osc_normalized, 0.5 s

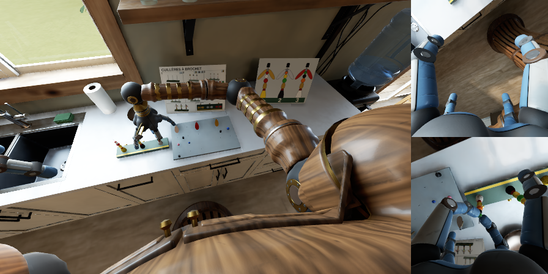R 587 112 116, 0 0 -100, 91 40 0, 7, tips 0 -13 163, 115 0 177, 0 13 163, -116 0 177. L 265 360 484, 0 0 -100, 15 -99 0, 195, tips 0 110 179, 110 0 179, 0 -110 179, -110 0 179. Base. Camera 102 -18 749, 52 -17 -84, -30 -95 0

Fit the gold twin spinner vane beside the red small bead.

[0.000, 0.000, 0.000, 0.000, 0.000, 0.000, 0.73, 0.000, -0.066, 0.004, 0.108, 0.000, -0.057, 0.000, 0.062, 0.001, -0.109, 0.000, -0.057, 0.000, 0.000, 0.000, 0.000, 0.000, 0.000, -1.00, 0.000, 0.000, 0.000, 0.000, 0.000, 0.000, 0.000, 0.000, 0.000, 0.000, 0.000, 0.000, 0.000, 0.000, 0.000]
